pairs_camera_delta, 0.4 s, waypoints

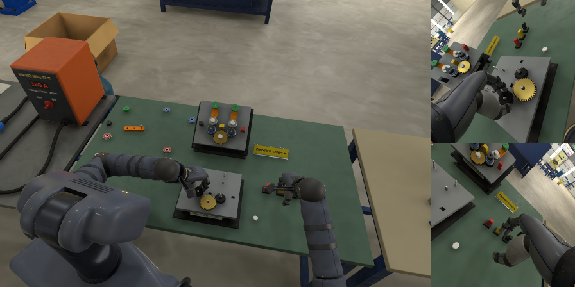R 238 180 936, -4 67 74, 4 -74 67, 48, tips 15 15 124, 24 78 126, 6 78 125, -10 40 65, -21 39 59. L -64 171 976, -2 68 73, -76 46 -46, 26, tips 15 -26 125, 24 -67 125, 5 -67 125, -10 -43 56, -22 -42 51. Base. Camera 938, 4 -67 -74

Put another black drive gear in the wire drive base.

R: grip=+1 thumb thumb_x=+0 thumb_y=-1 thumb_z=+0 index index_x=-1 index_y=+0 index_z=-1 middle middle_x=+0 middle_y=+0 middle_z=+0 ring ring_x=+0 ring_y=+0 ring_z=+0 little little_x=+0 little_y=+0 little_z=+0 | L: position x=-1 y=+12 z=+13 grip=-15 thumb thumb_x=+2 thumb_y=-19 thumb_z=-5 index index_x=-2 index_y=+9 index_z=-2 middle middle_x=+0 middle_y=+8 middle_z=-3 ring ring_x=+0 ring_y=+0 ring_z=+0 little little_x=+1 little_y=+0 little_z=+1 | base forward=+0 left=+0 turn_left=+0.0
